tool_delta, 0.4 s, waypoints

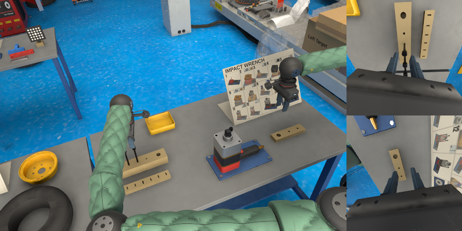R 424 865 972, 0 100 0, -35 0 94, 34. L -256 859 799, 0 100 0, 9 0 -100, 30. Camera 1035, -6 67 74, 100 9 0

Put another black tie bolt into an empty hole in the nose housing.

R500500500 L500500528
